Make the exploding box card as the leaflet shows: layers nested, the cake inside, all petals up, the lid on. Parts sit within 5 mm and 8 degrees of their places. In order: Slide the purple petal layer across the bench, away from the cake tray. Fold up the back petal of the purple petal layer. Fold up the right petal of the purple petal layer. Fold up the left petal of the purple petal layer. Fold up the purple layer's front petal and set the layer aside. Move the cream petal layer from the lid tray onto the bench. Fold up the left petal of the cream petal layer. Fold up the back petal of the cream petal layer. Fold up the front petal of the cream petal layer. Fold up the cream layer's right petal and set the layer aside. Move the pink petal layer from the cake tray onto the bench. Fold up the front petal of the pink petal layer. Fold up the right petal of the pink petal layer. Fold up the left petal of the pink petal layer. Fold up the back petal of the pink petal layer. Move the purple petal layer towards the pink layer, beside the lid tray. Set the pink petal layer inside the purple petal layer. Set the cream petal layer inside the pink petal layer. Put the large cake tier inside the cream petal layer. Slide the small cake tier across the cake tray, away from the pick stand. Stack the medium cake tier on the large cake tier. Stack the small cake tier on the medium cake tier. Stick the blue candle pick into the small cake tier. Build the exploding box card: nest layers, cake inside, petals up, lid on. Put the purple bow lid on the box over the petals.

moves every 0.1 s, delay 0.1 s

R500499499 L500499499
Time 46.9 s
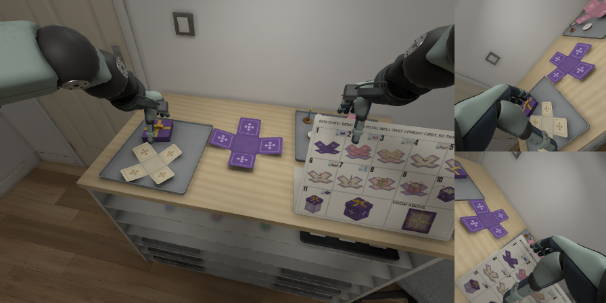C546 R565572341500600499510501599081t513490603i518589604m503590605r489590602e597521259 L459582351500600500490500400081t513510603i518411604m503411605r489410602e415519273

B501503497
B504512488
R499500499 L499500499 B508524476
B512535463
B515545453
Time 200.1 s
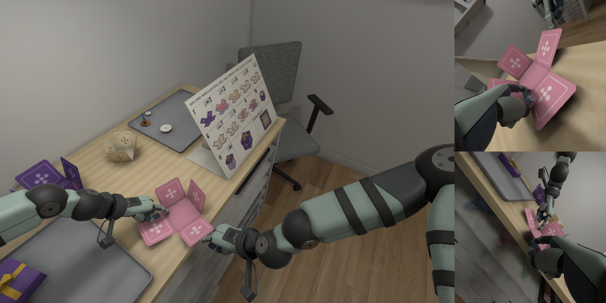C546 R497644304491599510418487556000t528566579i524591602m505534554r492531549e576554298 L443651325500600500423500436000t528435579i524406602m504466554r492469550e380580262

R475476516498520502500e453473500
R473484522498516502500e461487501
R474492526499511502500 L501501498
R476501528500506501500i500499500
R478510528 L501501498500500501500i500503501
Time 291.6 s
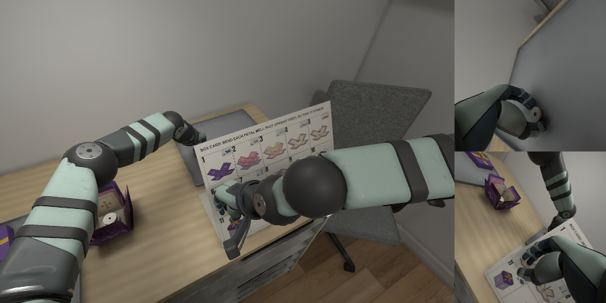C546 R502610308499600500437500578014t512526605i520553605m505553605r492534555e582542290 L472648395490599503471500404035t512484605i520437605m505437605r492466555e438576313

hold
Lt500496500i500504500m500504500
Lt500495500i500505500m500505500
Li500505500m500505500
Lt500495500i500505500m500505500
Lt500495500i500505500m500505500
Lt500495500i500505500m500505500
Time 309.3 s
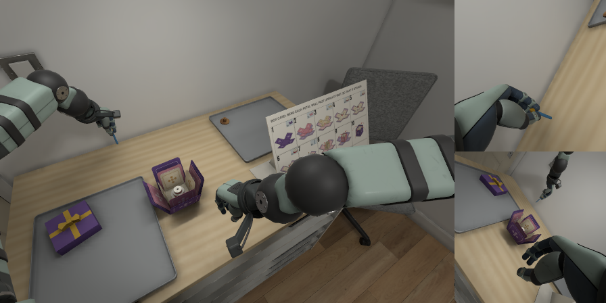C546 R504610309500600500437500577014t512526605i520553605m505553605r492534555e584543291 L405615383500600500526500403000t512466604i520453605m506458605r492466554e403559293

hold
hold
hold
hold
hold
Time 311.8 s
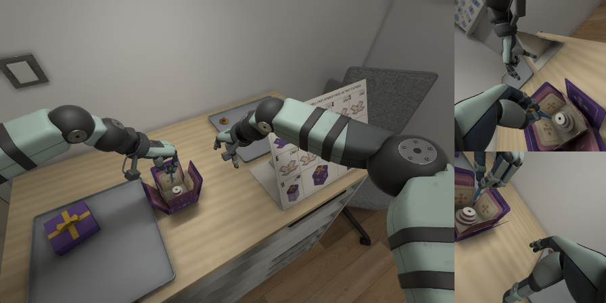C546 R500623364500600499439501579081t513489603i520589604m505589605r492534555e566558300 L460620347500600500423500436000t512466604i520453605m506458605r492466554e394561284

L501502499500500500500
L500499499
hold
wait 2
L501499500
R500499498
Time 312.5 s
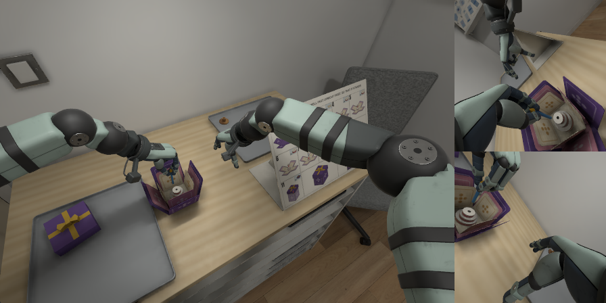C546 R500623364500600499439501579081t513489603i520589604m505589605r492534555e566558300 L460621347500600500423500436000t512466604i520453605m506458605r492466554e394561284

L501500499
hold
L500499499
hold
L501501499
L501505498501500499500
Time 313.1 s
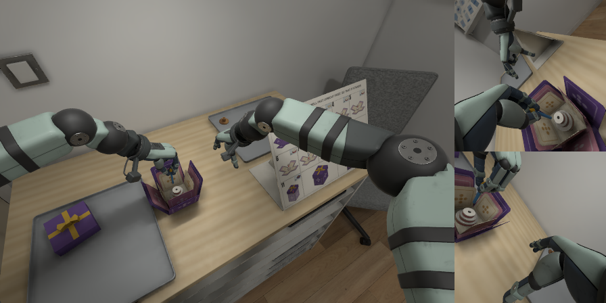C546 R500623364500600499439501579081t513489603i520589604m505589605r492534555e566558300 L460621347500600500423500436000t512466604i520453605m506458605r492466554e394561284

L502507497502500498500
L501508497502500497500
L501506496
L501503498
hold
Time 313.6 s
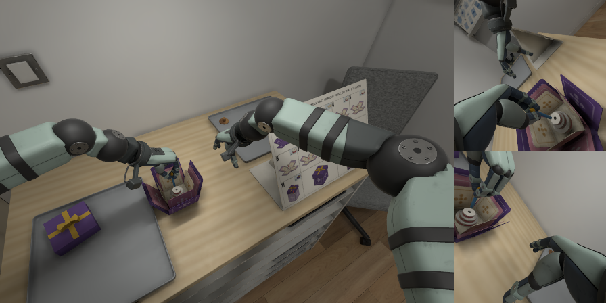C546 R500623364500600499439501579081t513489603i520589604m505589605r492534555e566558300 L460625346503600502423503436000t512466604i520453605m506458605r492466554e392564283

hold
hold
L501500498
L501502498501500500500
L502505498
L502506498501500500500
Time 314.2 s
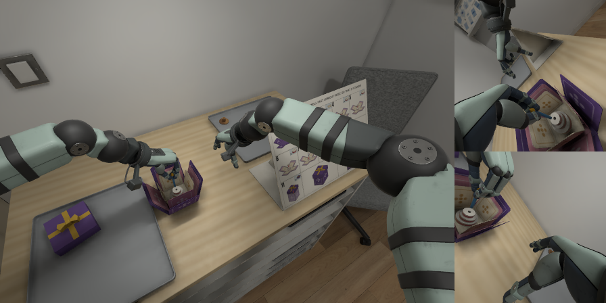C546 R500623364500600499439501579081t513489603i520589604m505589605r492534555e566558300 L460625346503600503423504436000t512466604i520453605m506458605r492466554e392564283

L502505498
L501504498
L501503499
L501502499
L501501499
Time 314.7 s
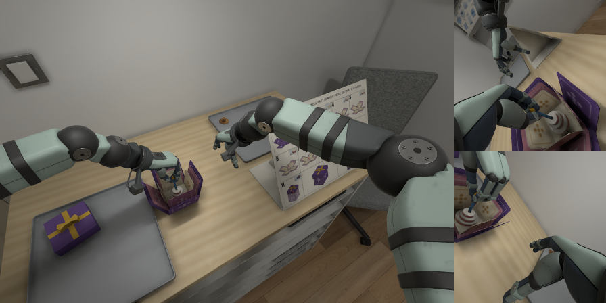C546 R500623364500600499439501579081t513489603i520589604m505589605r492534555e566558300 L460628346503600503423504436000t512466604i520453605m506458605r492466554e392565283

L501502498
L500502498
L500502499
L501502499
L501503499r500500499
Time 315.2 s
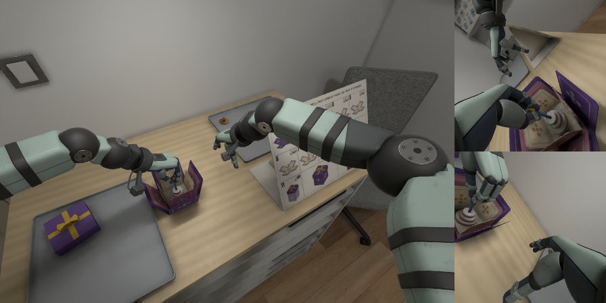C546 R500623364500600499439501579081t513489603i520589604m505589605r492534555e566558300 L460629346503600503423504436000t512466604i520453605m506458605r492466554e392566283

L501502500
L501502500
L501502500
L500502499
L500502499
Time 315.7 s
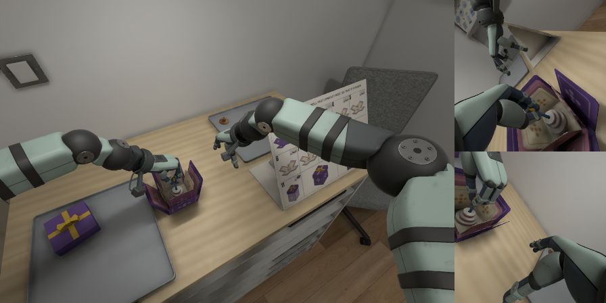C546 R500623364500600499439501579081t513489603i520589604m505589605r492534555e566558300 L460631346503600503423504436000t512466604i520453605m506458605r492466553e392566283

L501502499
L501502499
L501502499
L501502499
L500502499
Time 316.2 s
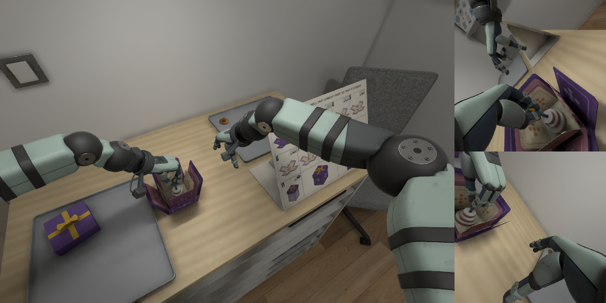C546 R500623364500600499439501579081t513489603i520589604m505589605r492534555e566558300 L460633346503600503423504436000t512466604i520453605m506458605r492466553e392567283

L499502498
L499502498
L500502499
L501502499
L501502499
